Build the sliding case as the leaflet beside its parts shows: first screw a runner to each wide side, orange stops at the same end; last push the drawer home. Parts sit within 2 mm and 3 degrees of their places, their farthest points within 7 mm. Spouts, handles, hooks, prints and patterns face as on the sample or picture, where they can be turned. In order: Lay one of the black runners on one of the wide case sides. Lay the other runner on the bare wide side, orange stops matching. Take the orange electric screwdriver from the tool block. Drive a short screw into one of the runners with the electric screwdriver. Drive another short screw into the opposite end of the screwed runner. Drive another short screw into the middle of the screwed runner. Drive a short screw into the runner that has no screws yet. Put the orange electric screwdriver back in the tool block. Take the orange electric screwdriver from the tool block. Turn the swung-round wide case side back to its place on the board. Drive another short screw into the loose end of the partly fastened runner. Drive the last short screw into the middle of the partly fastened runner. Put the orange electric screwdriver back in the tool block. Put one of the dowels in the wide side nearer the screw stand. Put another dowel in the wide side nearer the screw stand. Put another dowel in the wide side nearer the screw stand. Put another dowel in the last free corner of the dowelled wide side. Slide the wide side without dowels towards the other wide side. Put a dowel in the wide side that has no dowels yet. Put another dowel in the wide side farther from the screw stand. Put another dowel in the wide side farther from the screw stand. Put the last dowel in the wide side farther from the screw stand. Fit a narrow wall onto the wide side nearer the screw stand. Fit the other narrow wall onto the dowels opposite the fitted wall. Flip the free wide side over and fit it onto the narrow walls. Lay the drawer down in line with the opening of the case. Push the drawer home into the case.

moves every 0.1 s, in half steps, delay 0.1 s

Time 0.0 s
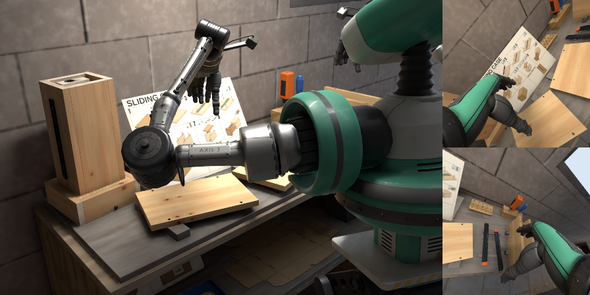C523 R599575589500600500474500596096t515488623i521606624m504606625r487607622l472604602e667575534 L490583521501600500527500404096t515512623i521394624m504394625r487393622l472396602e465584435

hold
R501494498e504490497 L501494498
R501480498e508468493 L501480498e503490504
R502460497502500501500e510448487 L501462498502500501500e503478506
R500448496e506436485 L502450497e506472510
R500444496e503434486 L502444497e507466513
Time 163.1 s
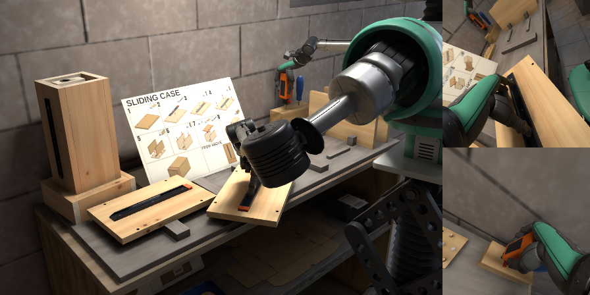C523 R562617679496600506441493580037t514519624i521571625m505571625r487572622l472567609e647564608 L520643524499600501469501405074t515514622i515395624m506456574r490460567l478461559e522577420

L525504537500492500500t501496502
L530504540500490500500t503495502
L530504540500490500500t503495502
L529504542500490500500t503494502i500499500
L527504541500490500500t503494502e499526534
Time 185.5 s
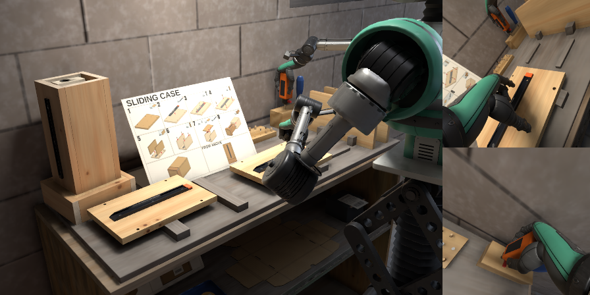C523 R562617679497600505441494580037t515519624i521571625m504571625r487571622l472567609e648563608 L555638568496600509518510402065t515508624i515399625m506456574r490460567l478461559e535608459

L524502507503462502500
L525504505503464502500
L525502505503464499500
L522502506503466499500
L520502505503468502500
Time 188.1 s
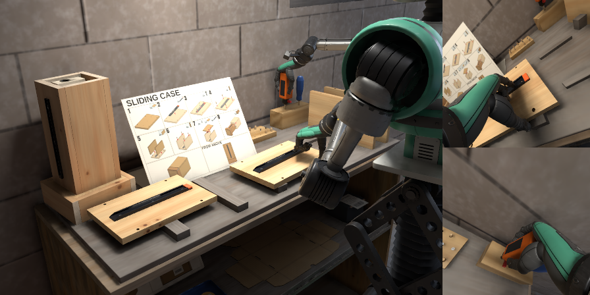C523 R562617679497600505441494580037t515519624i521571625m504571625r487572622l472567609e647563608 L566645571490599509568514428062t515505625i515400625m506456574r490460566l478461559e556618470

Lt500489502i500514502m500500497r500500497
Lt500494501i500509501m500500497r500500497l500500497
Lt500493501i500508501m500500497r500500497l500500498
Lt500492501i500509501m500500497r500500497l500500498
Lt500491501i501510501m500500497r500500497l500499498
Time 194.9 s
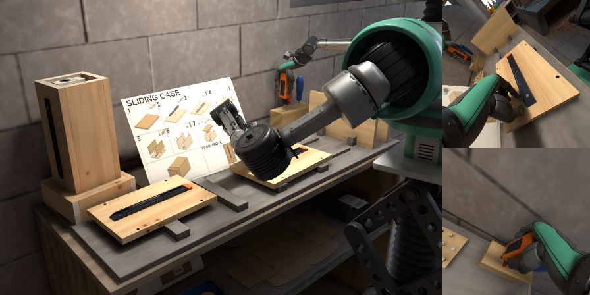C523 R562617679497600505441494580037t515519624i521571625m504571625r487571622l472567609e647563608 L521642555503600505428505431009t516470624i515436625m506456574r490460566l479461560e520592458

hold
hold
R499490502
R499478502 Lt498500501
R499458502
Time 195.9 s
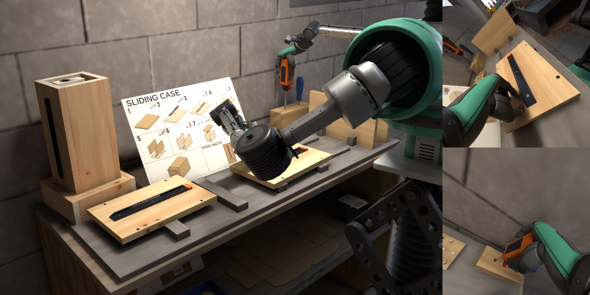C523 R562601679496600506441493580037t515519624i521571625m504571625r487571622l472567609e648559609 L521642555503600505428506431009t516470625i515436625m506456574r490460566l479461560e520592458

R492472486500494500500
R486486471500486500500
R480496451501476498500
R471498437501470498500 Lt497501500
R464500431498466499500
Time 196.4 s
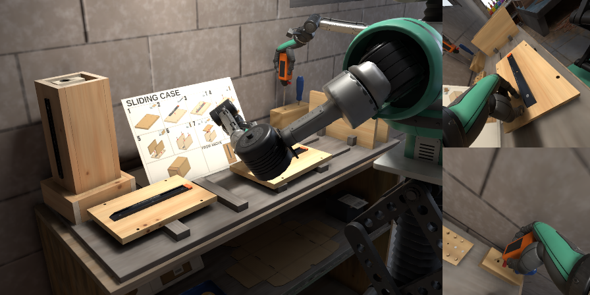C523 R560596673496600506434493575037t515519624i521571625m504571625r487571622l472567609e651557609 L521642555503600505428506431010t516471624i515436625m506456574r490460566l479461560e520592458

R458500432498464499500e500498500
R453500438500464500500
R446500446500464500500 Lt497500501
R439500453498464499500
R437504461498464499500
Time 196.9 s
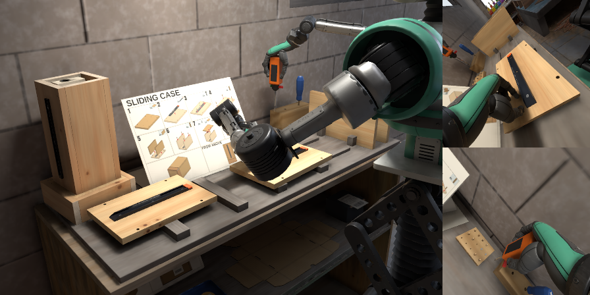C523 R547596654495600504412494547037t515519624i521571625m504571625r487571622l472567609e649558609 L521642555503600505428506431010t515471624i515436625m506456574r490460566l479461560e520592458

R440514468500468500500
R448526475500474500500
R465540485500484500500 Lt496501500
R483548493500492500500
R496544500
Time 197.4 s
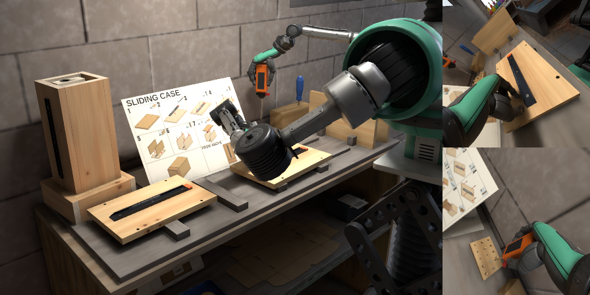C523 R535603647495600502404494526037t515519624i521571625m504571625r487571622l472567609e637561607 L521642555503600505428506431009t515470625i515436625m506456574r490460566l479461560e520592458

R499534502
R498516503
hold
hold
R499500502
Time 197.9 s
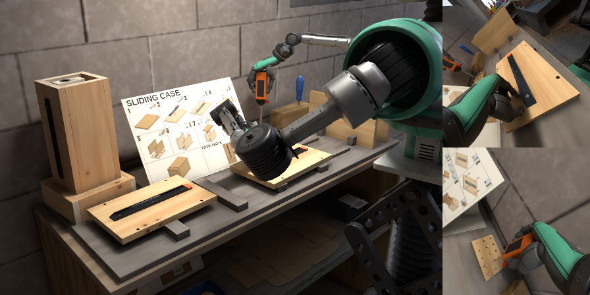C523 R535609647495600503403494525037t515519624i521571625m504571625r487571622l472567609e637564606 L521642555503600505428506431010t515471625i515436625m506456574r490460566l479461560e520592458

Lt496501500
R496506502501496498500
R495512501501492498500
R495512501501492498500
R496508500501494498500
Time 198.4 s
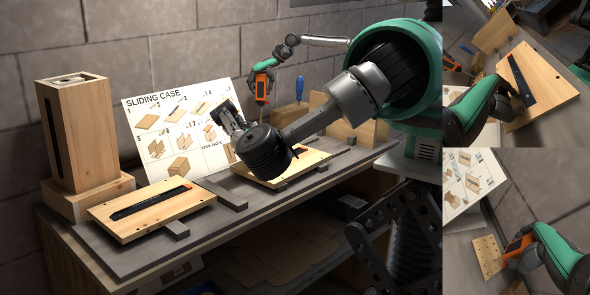C523 R535610647495600503403495522037t515519624i521571625m504571625r487571622l472567609e636564606 L521642555503600505428506431010t515471624i515436625m506456574r490460566l479461560e520592458

R497504501
hold
hold
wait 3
R495500504
hold
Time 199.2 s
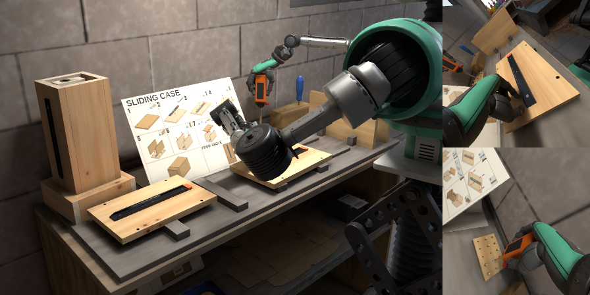C523 R534611647496600503402495520037t515519624i521571625m504571625r487571622l472567609e635565605 L521642555503600505428506431010t515471624i515436625m506456574r490460566l479461560e520592458

hold
hold
R500500500
R501500498
hold
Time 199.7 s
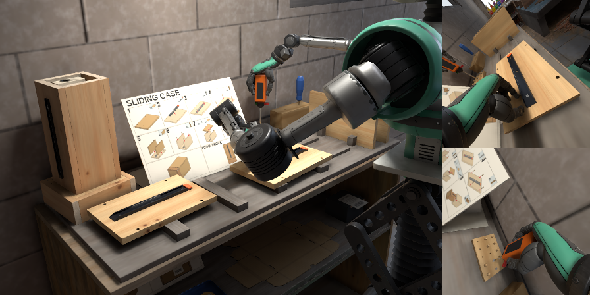C523 R534611647496600503402495520037t515519624i521571625m504571625r487571622l472567609e635565605 L521642555503600505428506431010t515471624i515436625m506456574r490460566l479461560e520592458

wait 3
R497502501
Lt496500500
hold
R499502502
hold
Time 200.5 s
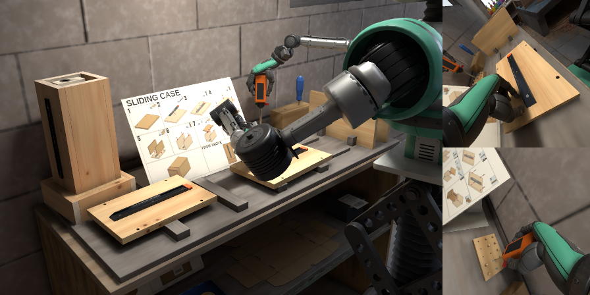C523 R534611647496600503402495520037t515519624i521571625m504571625r487571622l472567609e635565605 L521642555503600505428506431010t515471624i515436625m506456574r490460566l479461560e520592458

hold
hold
hold
hold
hold
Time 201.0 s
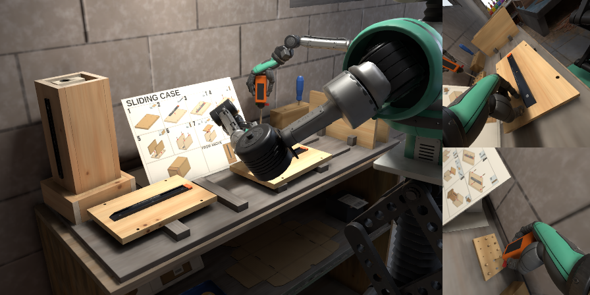C523 R534612647496600503402495520037t515519624i521571625m504571625r487571622l472567609e635565605 L521642555503600505428506431010t515471624i515436625m506456574r490460566l479461560e520592458

R496502502 Lt496501500
hold
hold
hold
R499502502e498492503
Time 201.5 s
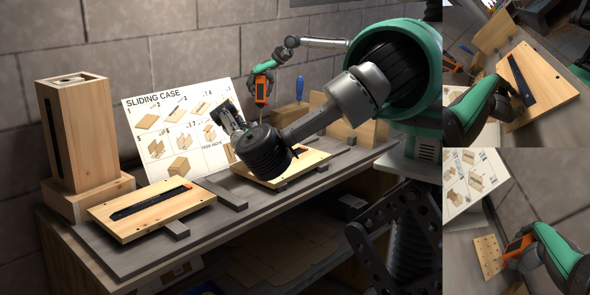C523 R534612647496600503402495520037t515519624i521571625m504571625r487571622l472567609e635565605 L521642555503600505428506431010t515471624i515436625m506456574r490460566l479461560e520592458

R499504502
hold
hold
R499500502
R499494502
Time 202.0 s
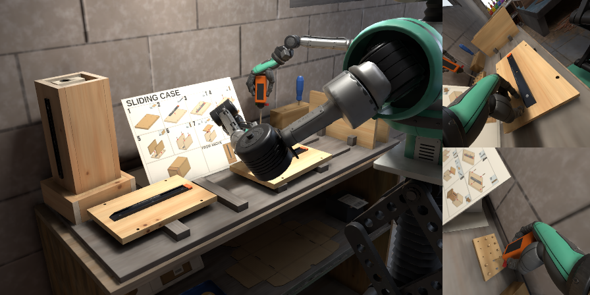C523 R534612647496600503402495520037t515519624i521571625m504571625r487571622l472567609e635564606 L521642555503600505428506431010t515471624i515436625m506456574r490460566l479461560e520592458

R498484503
R496474502
R496470502
R497470501
R497480501
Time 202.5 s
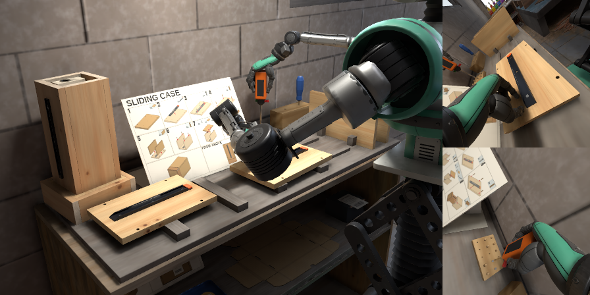C523 R534607647496600503402495520037t515519624i521571625m504571625r487571622l472567609e635563606 L521642555503600505428506431010t515471624i515436625m506456574r490460566l479461560e520592458

hold
Rm500495499r501495498
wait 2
Rr500497499
R498502503498504499500 Lt496500501
R496504502498510499500
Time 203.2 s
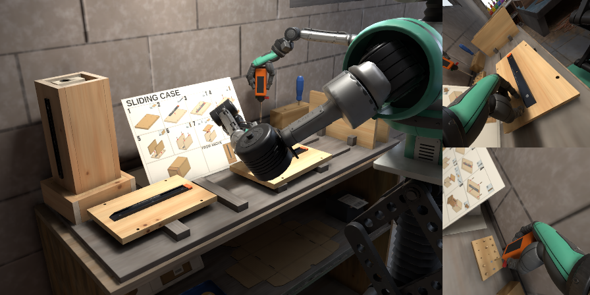C523 R534605647496600503402495520037t515519624i521571625m504572626r487571621l472567609e635562606 L521642555503600505428506431010t515471624i515436625m506456574r490460566l479461560e520592458

R496506502500516500500
R495508504500524500500
R495510504500530500500 Lt496501500
R495510504501532498500
R495510504501530498500
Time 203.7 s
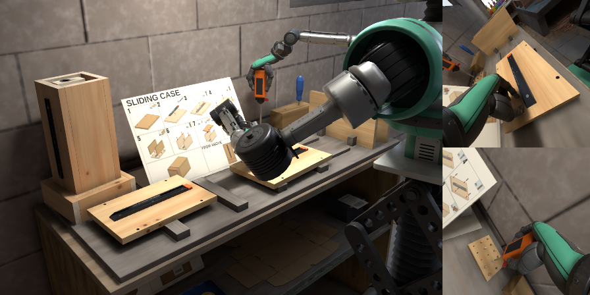C523 R534607647496600503408495539037t515519624i521571625m504572626r487571621l472567609e636562606 L521642555503600505428506431009t515470625i515436625m506456574r490460566l479461560e520592458

R495508504500528500500
R496506502500524500500
R496506502500520500500
R496506502500516500500 Lt496501500
R496506502500512500500
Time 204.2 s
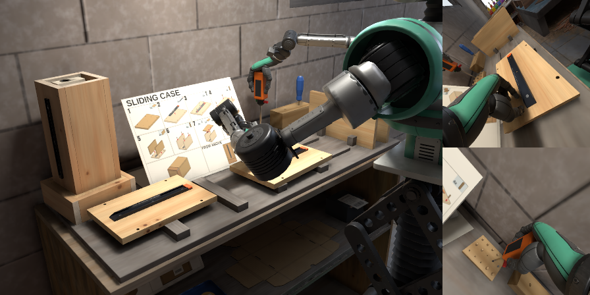C523 R533609648497600504419495559037t515519624i521571625m504572626r487571621l472567609e635562606 L521642555503600505428506431010t515471625i515436625m506456574r490460566l479461560e520592458

hold
R497502501499502497500
hold
R497500501500500500500
hold
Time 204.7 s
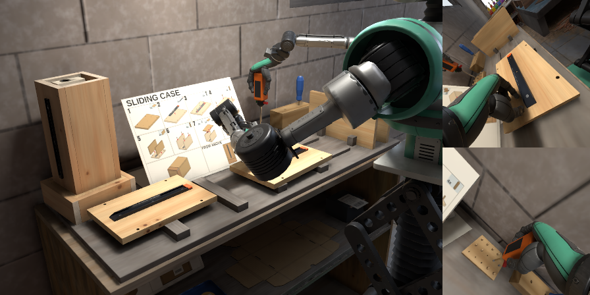C523 R533609647498600504422496562037t515519624i521571625m504572626r487571621l472567609e634562606 L521642555503600505428506431010t515471625i515436625m506456574r490460566l479461560e520592458

R498500503
R498502503
R501508503500502500500e503496502 Lt497501500
R501510503
R499506502
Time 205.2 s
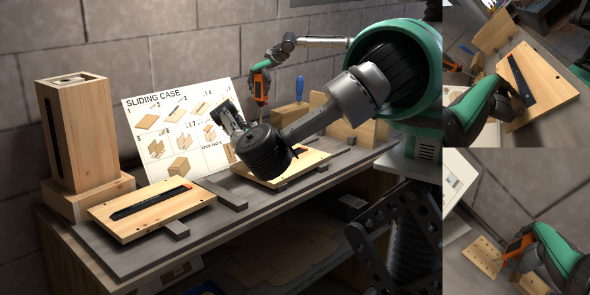C523 R533610648498600504422495562037t515519624i521571625m504572626r487571621l472567609e635562606 L521642555503600505428506431010t515471624i515436625m506456574r490460566l479461560e520592458

hold
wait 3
R499502502 Lt497501500
hold
R499504502
hold
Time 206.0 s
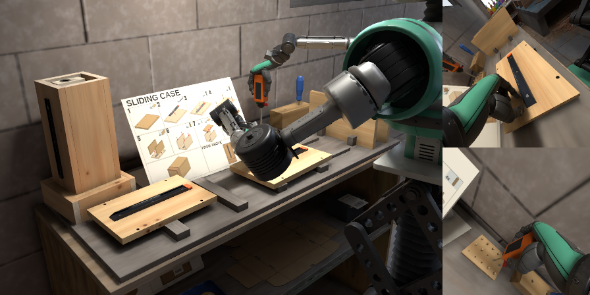C523 R534611648498600505422495563037t515519624i521571625m504572626r487571621l472567609e635562606 L521642555503600505428506431010t515471624i515436625m506456574r490460566l479461560e520592458

hold
hold
hold
R497502501 Lt497501501
hold
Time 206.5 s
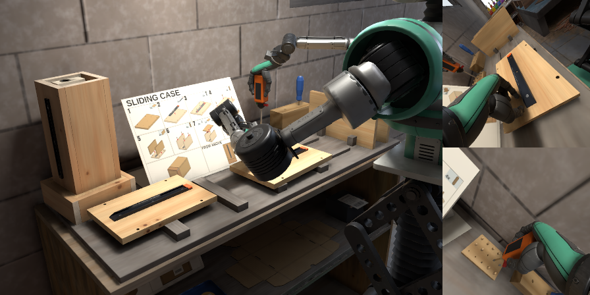C523 R534611648498600505422495563037t515519624i521571625m504572626r487571621l472567609e635562606 L521642555503600505428506431010t515471624i515436625m506456574r490460566l479461560e520592458

hold
hold
hold
hold
hold
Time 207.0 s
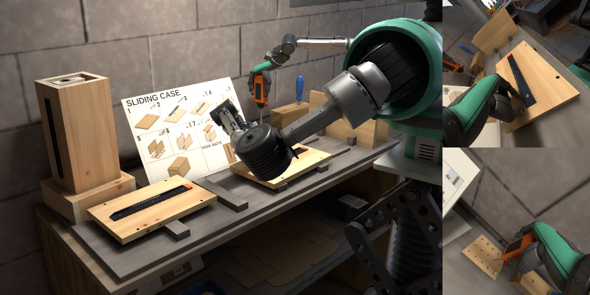C523 R534612647498600505422495563037t515519624i521571625m504572626r487571621l472567609e635562606 L521642555503600505428506431010t515471624i515436625m506456574r490460566l479461560e520592458

hold
hold
Lt498501500
R496502502
hold
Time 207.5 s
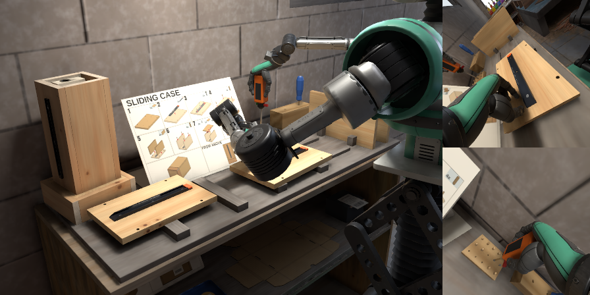C523 R534612647498600505422495563037t515519624i521571625m504572626r487571621l472567609e635562606 L521642555503600505428506431010t515471624i515436625m506456574r490460566l479461560e520592458

R499504502i500489497m500494498r500497499
hold
R499502502
R497496501 Lt498501501
R497490501
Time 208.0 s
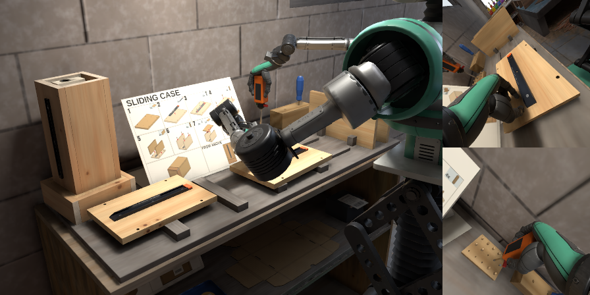C523 R533612648498600505422495563037t515519624i521571625m504571625r487571621l472567609e635562606 L521642555503600505428506431010t515471624i515436625m506456574r490460566l479461560e520592458

R497480501
R499472502
R499468502 L501518498t497501501
R499472502
hold
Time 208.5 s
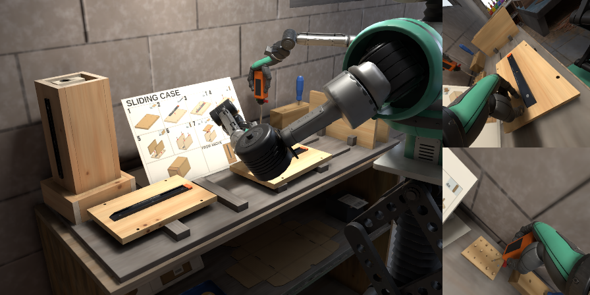C523 R533607647497600505422495563037t515519624i521571625m504571625r487571621l472567609e635561606 L521642555503600505428506431010t516471625i515436625m506456574r490460566l479461560e520592458

R498496503
hold
Lt498501500
hold
hold
R501490494500498500500
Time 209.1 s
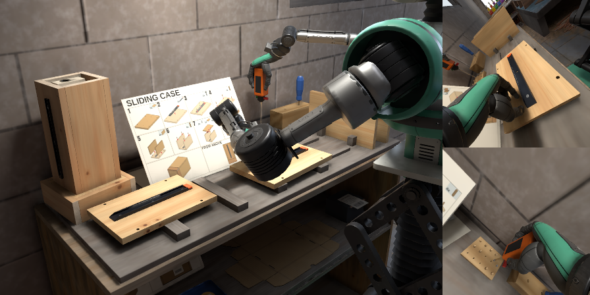C523 R533605648498600505422495563037t515519624i521571625m504571625r487571621l472567609e635560606 L521642555503600505428506431010t515471625i515436625m506456574r490460566l479461560e520592458

R507478483500494500500 Lt498501500
R518476460500488500500
R531484435500482500500
R539494416498478499500e563496511
R543498409498476499500e562496508
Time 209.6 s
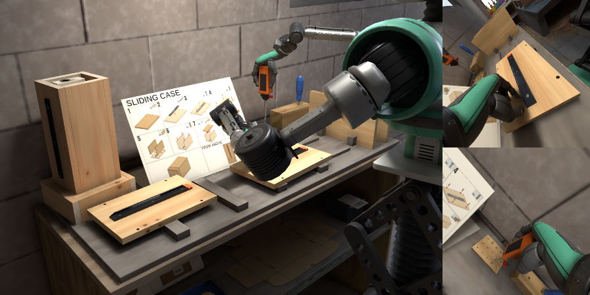C523 R538601637497600505416494555037t515519624i521571625m504571625r487571621l472567609e642559608 L521642555503600505428506431010t516471624i515436625m506456574r490460566l479461560e520592458

R542500407498476499500e564498505
R542502407498476499500e556500502
R542502407498474499500e548498500 Lt498501500
R542502407498474499500e549498498
R541500408498474499500e543498497
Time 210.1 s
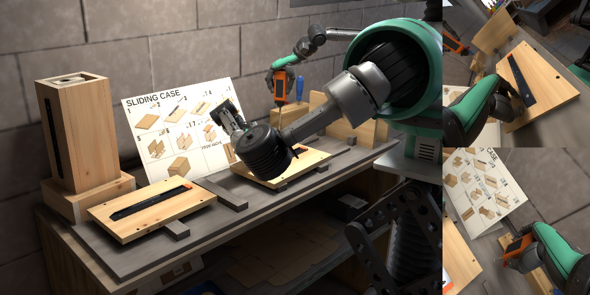C523 R548601615496600504407494537037t515519624i521571625m504571625r487571621l472567609e658559609 L521642555503600505428506431010t515471624i515436625m506456574r490460566l479461560e520592458

R542500411498476499500r501498500e537498496
R539502416498478499500e533498496
R535502423498480499500e530498496
R528502435499482497500e520498498
R524504447499484497500e517500498
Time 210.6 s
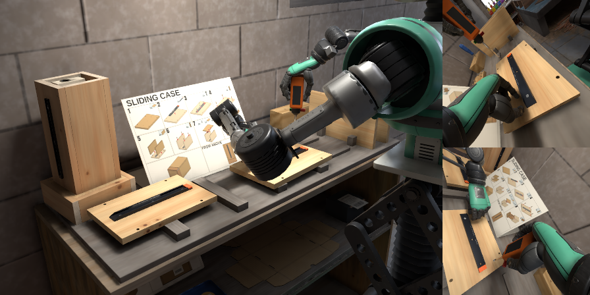C523 R560601591495600503401494516037t515519624i521571625m504571625r488572622l472567609e668558608 L521642555503600505428506431010t515471624i515436625m506456574r490460566l479461560e520592458

R516508463498490499500e513500498
R509514477498494499500
R502510492
R499504497
hold
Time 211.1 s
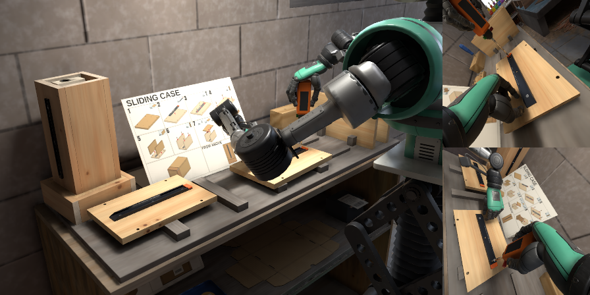C523 R563603583495600502401495509037t515519624i521571625m504571625r488572622l472567609e670559608 L521642555503600505428506431010t515471624i515436625m506456574r490460566l479461560e520592458

hold
Lt498501501
hold
hold
R498498503
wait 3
R496506502500506500500
R496512502500514500500
R497512501500516500500
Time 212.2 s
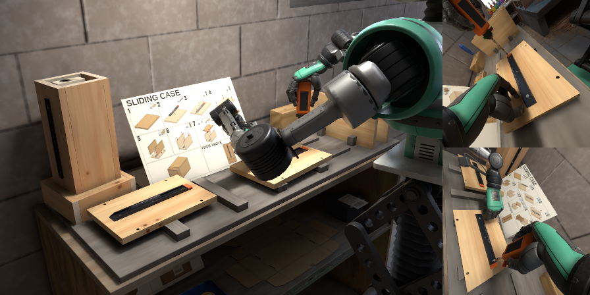C523 R563603584495600502401495511037t515519624i521571625m504571625r488572622l472567609e670559608 L521642555503600505428506431010t515471625i515436625m506456574r490460566l479461560e520592458

R497508501500514500500
R496506502500510500500
R496506502501506498500 Lt499501500
R497504501501504498500
hold
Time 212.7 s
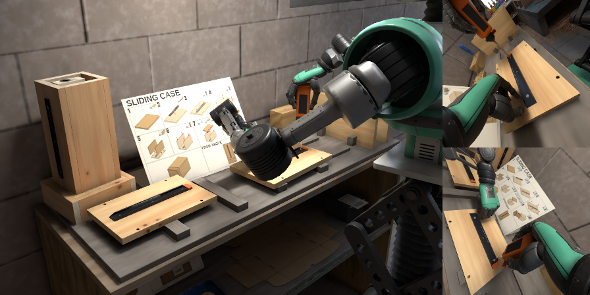C523 R563606584496600503402495521037t515519624i521571625m504571625r488572622l472567609e668560608 L521642555503600505428506431010t515471624i515436625m506456574r490460566l479461560e520592458

hold
hold
R498502503500506500500 Lt498501501
R498504503500514500500
R498504503500524500500
R496502502500530500500t501519496i499489498m501493498r499497499
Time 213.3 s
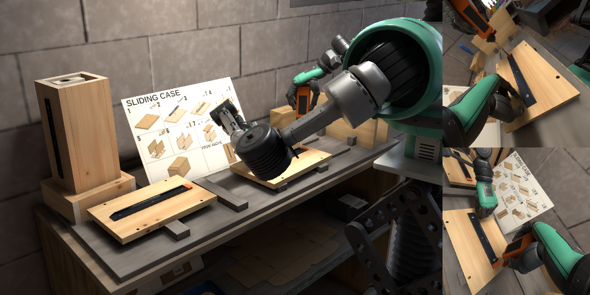C523 R563606584496600503403495525037t515519624i521571625m504571625r488572622l472567609e668561608 L521642555503600505428506431010t516471624i515436625m506456574r490460566l479461560e520592458

R495502501500534500500
R494502503500536500500
R495502504500536500500
R495502504500534500500
R496502502501528498500
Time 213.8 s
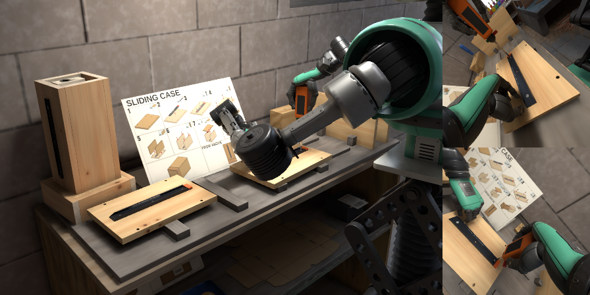C523 R562606584496600504414494551037t515519624i520571625m505571625r487571621l472567609e661563608 L521642555503600505428506431010t515471625i515436625m506456574r490460566l479461560e520592458

R495502501501522498500e473498503
R495502501498512499500
R495502501
Lt499502500
hold
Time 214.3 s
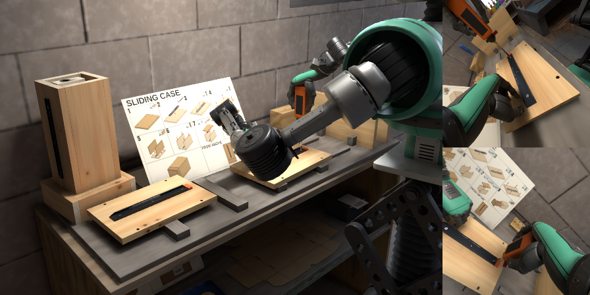C523 R561606584497600505426495567037t515519624i520571625m505571625r487571621l472567609e655564609 L521642555503600505428506431010t515471625i515436625m506456574r490460566l479461560e520592458

hold
hold
R498500503499506502500
R500500504496512502500
R498500503497522501500
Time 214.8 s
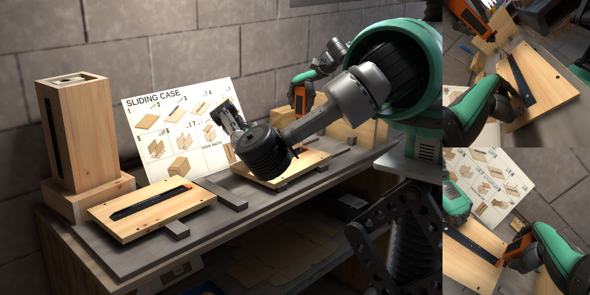C523 R561606584497600505427495568037t515519624i520571625m505571625r487571621l472567609e655564609 L521642555503600505428506431010t515471624i515436625m506456574r490460566l479461560e520592458

R498500503500530500500
R495500504500534500500 Lt499501501
R495500504500536500500
R495500504500536500500
R497500505500534500500
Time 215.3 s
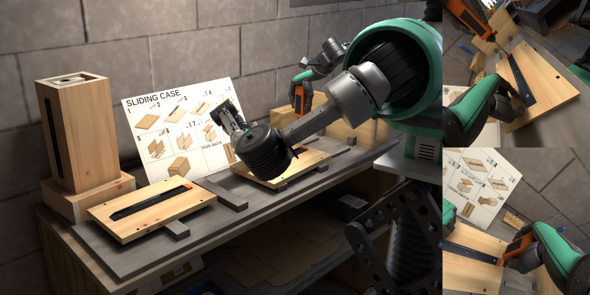C523 R561606585497600504447495585037t515519624i520571625m505571625r487571621l472567609e648566608 L521642555503600505428506431010t515471624i515436625m506456574r490460566l479461560e520592458

R498500503500528500500
R498500503500522500500 Lt498501501
R500500504
hold
hold
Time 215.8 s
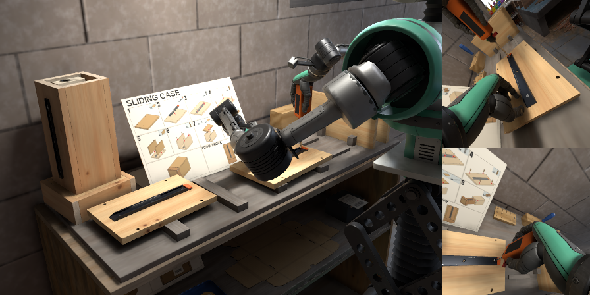C523 R561606585497600505467495594037t515519624i520571625m505571625r487571621l472567609e642568606 L521642555503600505428506431010t515471625i515436625m506456574r490460566l479461560e520592458

Rt499519496r501498500
hold
hold
R498504503t501530492i500484496m500491497r500496499
R498512503t503540486i500478493m500488496r500495499
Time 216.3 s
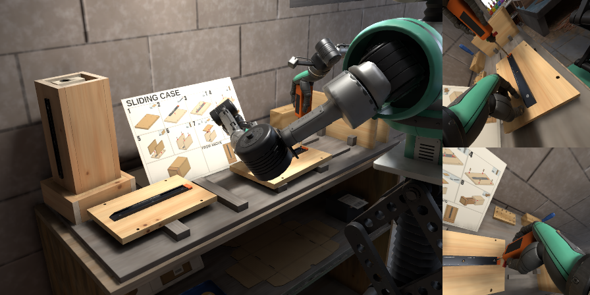C523 R561606586498600505467495594037t515519624i520571625m505571625r487572622l472567609e642568606 L521642555503600505428506431010t515471625i515436625m506456574r490460566l479461560e520592458

R499518502t503540485
R500522500t503541485i499477493m500486496l500499500 Lt499502500
R499526502r501495499
R499530502t505541484m500487496
hold
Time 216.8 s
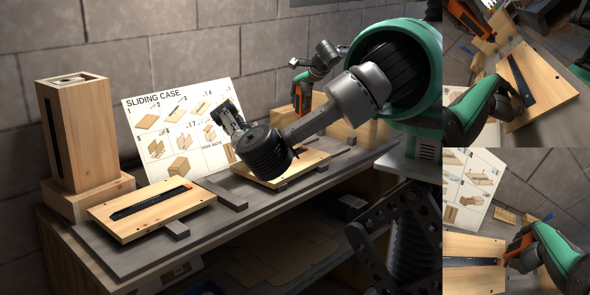C523 R561607586497600506467494594036t514520624i520571625m504571625r487571621l472567609e642568606 L521642555503600505428506431009t514471624i515436625m506456574r490460566l479461560e520592458

hold
R501528505499502497500
Lt501502500
R500528504
hold
